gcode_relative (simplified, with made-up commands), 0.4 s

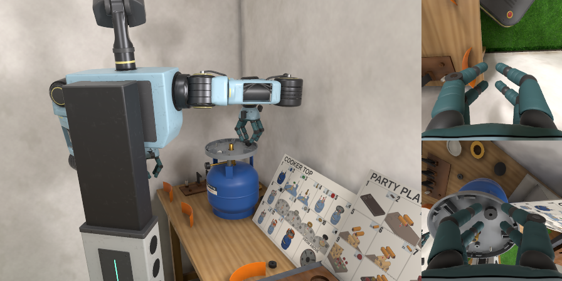R 439 -317 1009, -4 3 -100, -41 -91 -1, 30, tips 19 -23 131, 19 23 131, -19 23 131, -19 -23 131. L 383 116 848, 0 0 -100, -57 82 0, 12, tips 18 14 131, 19 -14 131, -19 -14 131, -19 14 131. Base. Camera -959 -549 1466, 91 26 -31, 26 -97 -5

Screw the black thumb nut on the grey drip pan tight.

T1 G91 G1 X0.3 Y0.1 Z-0.5 A-0.8 B-1.8 C41.8 S30.2
T2 G91 G1 X0.0 Y0.0 Z0.0 A0.0 B0.0 C0.0 S11.6
